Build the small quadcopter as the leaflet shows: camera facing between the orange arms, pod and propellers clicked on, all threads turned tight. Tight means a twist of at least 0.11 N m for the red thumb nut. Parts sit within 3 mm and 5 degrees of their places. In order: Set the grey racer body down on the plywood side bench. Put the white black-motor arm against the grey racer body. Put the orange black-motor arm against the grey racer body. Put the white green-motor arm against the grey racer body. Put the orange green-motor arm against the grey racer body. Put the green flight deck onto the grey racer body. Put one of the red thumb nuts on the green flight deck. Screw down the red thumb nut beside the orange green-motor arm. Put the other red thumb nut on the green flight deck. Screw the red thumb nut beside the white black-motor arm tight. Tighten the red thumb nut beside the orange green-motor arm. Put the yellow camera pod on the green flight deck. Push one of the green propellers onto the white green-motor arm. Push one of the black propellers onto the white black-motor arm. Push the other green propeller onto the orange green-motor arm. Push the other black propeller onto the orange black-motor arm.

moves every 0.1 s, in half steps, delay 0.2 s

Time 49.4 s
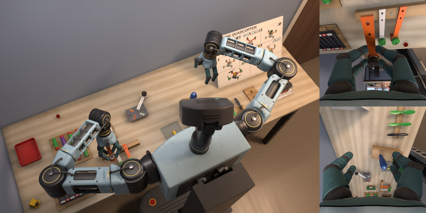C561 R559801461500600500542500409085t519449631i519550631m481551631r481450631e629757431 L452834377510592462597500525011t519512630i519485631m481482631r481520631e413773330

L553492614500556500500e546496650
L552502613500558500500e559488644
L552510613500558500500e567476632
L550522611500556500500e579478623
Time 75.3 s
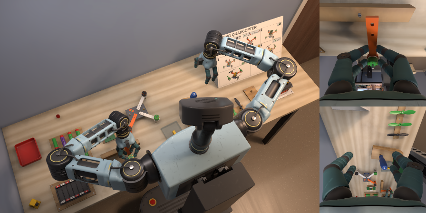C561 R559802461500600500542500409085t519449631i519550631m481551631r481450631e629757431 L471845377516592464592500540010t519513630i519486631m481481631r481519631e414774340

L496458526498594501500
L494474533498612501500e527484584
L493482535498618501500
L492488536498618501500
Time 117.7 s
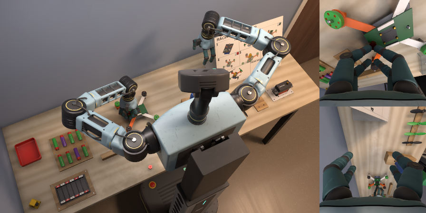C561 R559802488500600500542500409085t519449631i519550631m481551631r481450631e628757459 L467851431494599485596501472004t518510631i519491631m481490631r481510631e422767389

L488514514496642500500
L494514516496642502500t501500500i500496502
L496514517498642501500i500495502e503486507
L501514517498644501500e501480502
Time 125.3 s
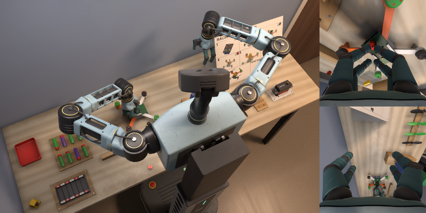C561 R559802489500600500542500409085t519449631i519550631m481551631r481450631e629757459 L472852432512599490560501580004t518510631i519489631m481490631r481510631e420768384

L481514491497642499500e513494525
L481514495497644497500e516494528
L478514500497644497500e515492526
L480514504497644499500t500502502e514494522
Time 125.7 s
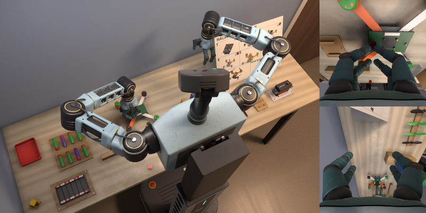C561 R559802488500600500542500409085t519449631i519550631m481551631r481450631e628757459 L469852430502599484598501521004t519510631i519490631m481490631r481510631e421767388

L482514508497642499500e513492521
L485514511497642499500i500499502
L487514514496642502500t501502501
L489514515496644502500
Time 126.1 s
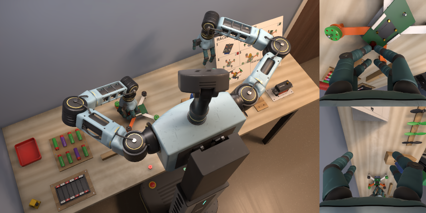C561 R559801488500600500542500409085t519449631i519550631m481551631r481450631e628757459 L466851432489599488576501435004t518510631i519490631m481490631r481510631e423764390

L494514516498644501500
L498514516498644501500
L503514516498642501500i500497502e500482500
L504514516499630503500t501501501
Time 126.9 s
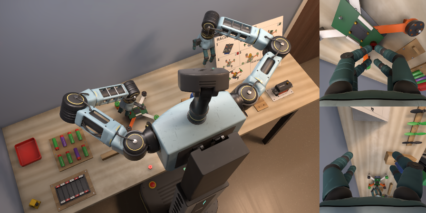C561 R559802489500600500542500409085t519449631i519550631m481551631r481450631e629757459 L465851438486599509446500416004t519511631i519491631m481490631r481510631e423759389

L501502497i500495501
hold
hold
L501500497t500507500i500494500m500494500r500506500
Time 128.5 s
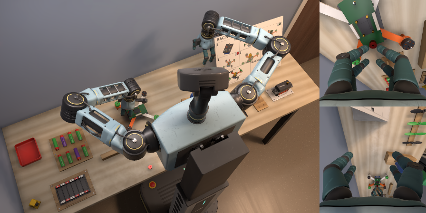C561 R559802489500600500542500409085t519449631i519550631m481551631r481450631e629757458 L464850434483598496521500402016t519516631i519484631m481484631r481516631e423761391

L513500486500358500500
L517500488500360500500
L516500491502358499500e492514486
L517500495503358501500e492506486
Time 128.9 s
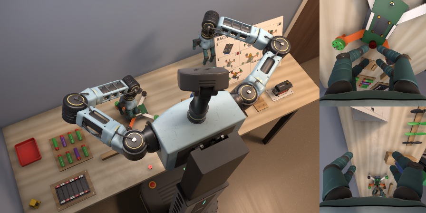C561 R559802489500600500542500409085t519449631i519550631m481551631r481450631e629757458 L467850431492598484591500458016t519516631i519484631m481484631r481516631e422764390

L517500499501358502500
L519498503500360500500
L518500506500360500500
L515500509502358499500
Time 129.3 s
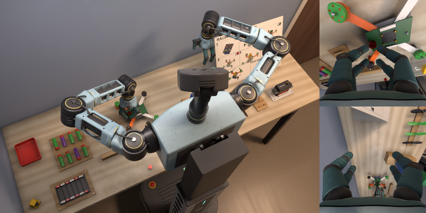C561 R559802489500600500542500409085t519449631i519550631m481551631r481450631e629757458 L470850431504599483596501528016t519516631i519484631m481484631r481516631e421766387

L512500512502358499500
L508500514502358499500e487500475
L505498517500358500500
L501498517500358500500
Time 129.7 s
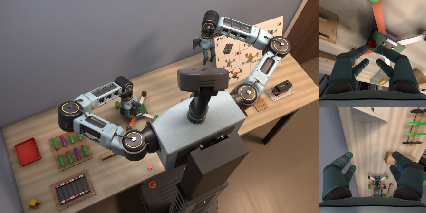C561 R559802489500600500542500409085t519449631i519550631m481551631r481450631e629757458 L472850433515599492545500589016t519516631i519484631m481484631r481516631e418767382

L498498516500358500500
L494500516502358499500
L490500513502362499500
L489500511502382499500e498504494
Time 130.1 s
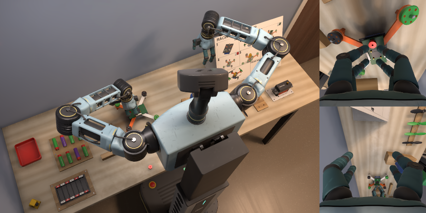C561 R559802489500600500542500409085t519449631i519550631m481551631r481450631e629758459 L472850437515599506465500594016t519516631i519484631m481484631r481516631e417767379

L492498508500408500500
L495500504500442500500
hold
hold
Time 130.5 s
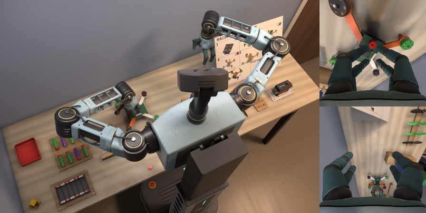C561 R559802489500600500542500409085t519449631i519550631m481551631r481450631e629757459 L471850439509599515415500553016t519516631i519484631m481484631r481516631e417768379

hold
hold
Lt500496500i500506500m500505500r500495500
L499500498
L499502498t500496500m500505500r500495500
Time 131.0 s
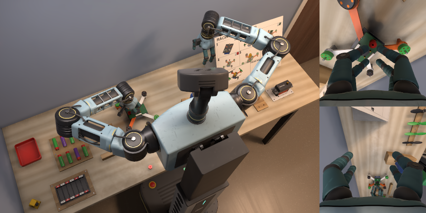C561 R559802489500600500542500409085t519449631i519550631m481551631r481450631e629757458 L471850439507599515412500547016t519516631i519484631m481484631r481516631e417769379

L499506498t500498499i500504498m500504498r500496498
L501508497t500491497i500514494m500513494r500487494
L501512497t500497499i500506498m500506498r500494498
L501512497t500492497i500514494m500513495r500487495
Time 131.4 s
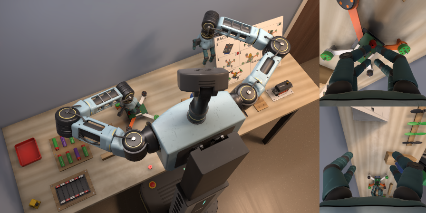C561 R559802489500600500542500409085t519449631i519550631m481551631r481450631e629757458 L470851439507599515412500547005t519512630i519490631m481490630r481510630e417769379

L501514497500504500500t500488494i500519489m500520489r500480489
L503516497499522498500t500492497i500512494m500513494r500487494
L506516493499544498500t500495498i500509496m500509496r500491496
L509516490499578498500t500499500i500502499m500503499r500497499
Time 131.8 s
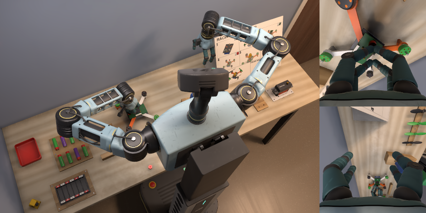C561 R559802489500600500542500409085t519449631i519550631m481551631r481450631e629757459 L470851439507599515412499548000t519508629i519496628m481495629r481505629e417769379

L512516486499606498500e504498509
L510514483499624498500e505496511
L508514479500630496500e505494513
L503514477500632496500
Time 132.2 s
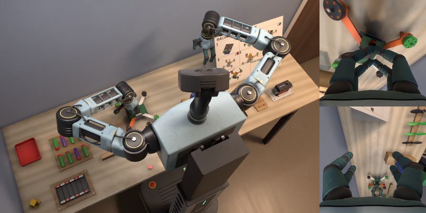C561 R559802489500600500542500409085t519449631i519550631m481551631r481450631e629757459 L472852438512599509442499581000t519508628i519496628m481494630r481506630e418768380

L499514477498632496500
L497514477498634496500
L493514479498634496500
L488514481498634496500
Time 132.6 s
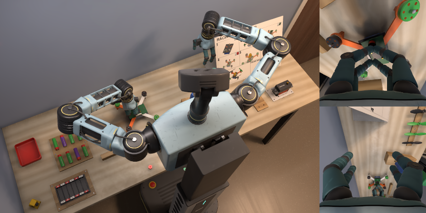C561 R560802489500600500542500409085t519449631i519550631m481551631r481450631e629757459 L473852435515599498513500599000t519507628i519496628m481494630r481506630e419767383

L486514482497632497500e513498525
L483514486497632499500e513494525
L480514489497632499500e516496528
L478514494497634499500e515496526
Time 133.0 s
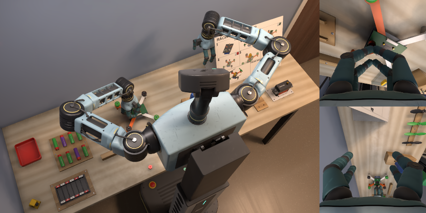C561 R559802488500600500542500409085t519449631i519550631m481551631r481450631e628757459 L472852432510599487578500563000t519507628i519495628m481494630r481506630e421766386

L477514497497634499500
L477514501496634500500
L480514504496632500500
L481514506496632502500t500498500i500504499m500506497r500494497
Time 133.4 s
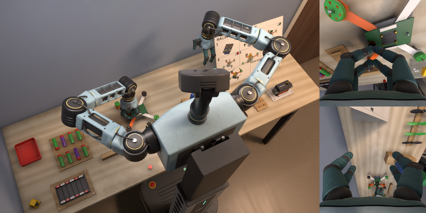C561 R559802488500600500542500409085t519449631i519550631m481551631r481450631e628757459 L468852431498599485600501491000t519507628i519495628m481494630r481506630e422764389

L483514507496632502500t500497500i500506498m500507496r500493496
L485514511496634502500t500496500i500507498m500509496r500491496e511490515
L488514512496634502500t500495499i500508497m500509495r500490495e507486510
L489514515497634503500i500509496m500511495r500489495e506484508
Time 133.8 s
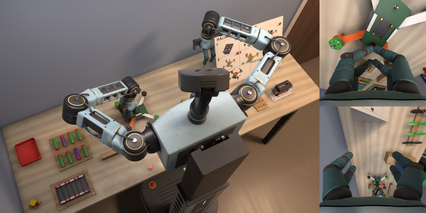C561 R559802489500600500542500409085t519449631i519550631m481551631r481450631e629757459 L465852433486599491559501419000t519507628i519495628m481494629r481506629e423763391

L492514517499632503500t500494498i500510495m500512494r500488494e504488505
L496514517499632503500t500493498i500511495m500513494r500487494e503490503
L498514516499628503500t500492497i500512494m500514493r500486493e499486498
L500514515499612503500t500493498i500512495m500512494r500488494
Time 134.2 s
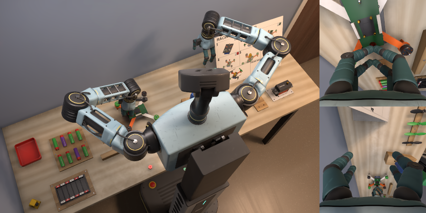C561 R559802489500600500542500409085t519449631i519550631m481551631r481450631e628757459 L465852435484599501496500400000t519507628i519496628m481494629r481506629e423759391

L500514511502588504500t499498500i500506498m500506497r500494497
L501508506502554504500t499499501i500503500m500503499r500497499
L499502503
L496500502501510502500i500502499
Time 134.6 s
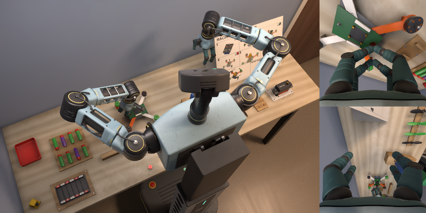C561 R559802489500600500542500409085t519449631i519550631m481551631r481450631e628757459 L465852437487599510439500421000t519508628i519496628m481494629r481506629e423757390

Lt500498499i500504498m500506497r500494497
Lt500496499i500505498m500507497r500493497
Lt500502502i500494502m500496501r500504501
L501502497t499503502
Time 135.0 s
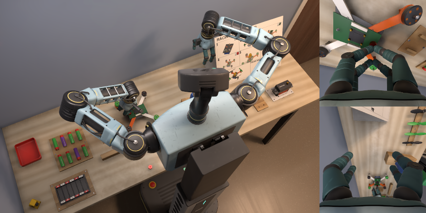C561 R559802489500600500542500409085t519449631i519550631m481551631r481450631e629757459 L465851438487599511433499425000t519508629i519495629m481494629r481506630e423757390

hold
Lt499510502i500490501m500492501r500508501
L499502498t500512502
L499500498t500513502i500494500
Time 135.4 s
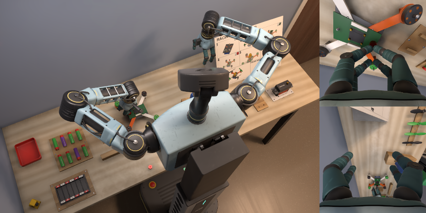C561 R559802489500600500542500409085t519449631i519550631m481551631r481450631e629757459 L465851438487599511433499425002t519509630i519491630m481490630r481510630e423757390

L498494496t500505500
L500490496502488499500t500498499
L497492493502466499500
L495494489500432500500
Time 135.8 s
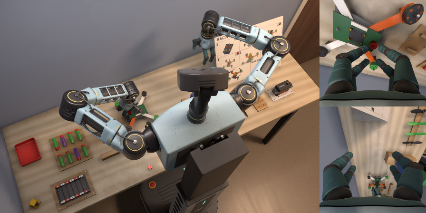C561 R559802489500600500542500409085t519449631i519550631m481551631r481450631e629757458 L465851438487599511433499425020t518520632i519484631m481484631r481516631e423756389

L494498485500398500500
L497500482500374500500t500499500
L498500479501362502500e508514514
L502500480501358502500
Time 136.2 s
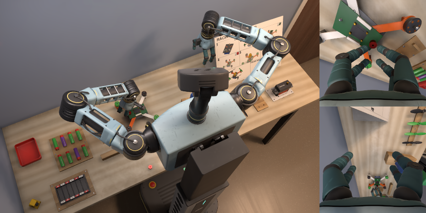C561 R559802489500600500542500409085t519449631i519550631m481551631r481450631e629757458 L464850436484599505469500405017t518517631i519484631m481484631r481516631e423758390

L505498481501356502500
L509500481500356500500
L512500482500356500500
L515500485500356500500e494516492
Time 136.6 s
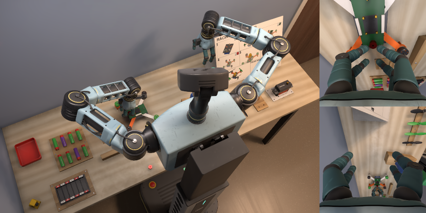C561 R559802489500600500542500409085t519449631i519550631m481551631r481450631e629757458 L465850433484598491548500412016t518516631i519484631m481484631r481516631e424761391

L517500488501356502500e494510492
L519500494501356502500
L519500498501356502500
L518500501502356499500
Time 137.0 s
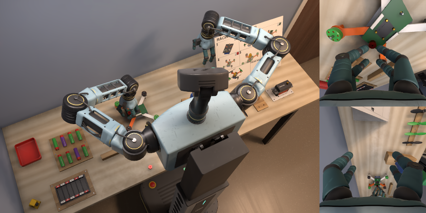C561 R559802489500600500542500409085t519449631i519550631m481551631r481450631e629757458 L468850431496598483597500477016t518516631i519484631m481484631r481516631e422763390

L517500504502356499500
L515500509502358499500e485502476
L514498512500358500500
L511498515500356500500
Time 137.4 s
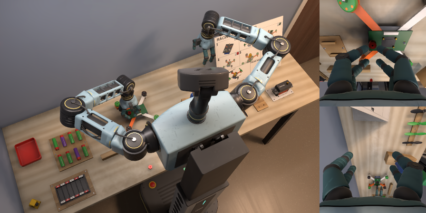C561 R559802489500600500542500409085t519449631i519550631m481551631r481450631e629757458 L471850432511599487576500565016t518516631i519484631m481484631r481516631e420765385

L507498517500356500500
L503500516500356500500
L498500516500356500500
L496500515502356499500e494502485
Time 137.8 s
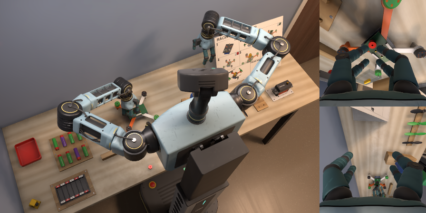C561 R559802489500600500542500409085t519449631i519550631m481551631r481450631e629757458 L473850435517599497514500599016t518516631i519484631m481484631r481516631e418765382

L491500515502356499500e496498491
L490498513502368499500e498502494
L491498508500390500500e499508498
L493500503500424500500e501506502
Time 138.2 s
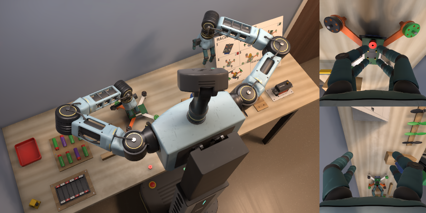C561 R559802489500600500542500409085t519449631i519550631m481551631r481450631e629757458 L472850438513599511436500577016t518516631i519484631m481484631r481516631e417765380

L494500502500458500500
L497500499
hold
hold
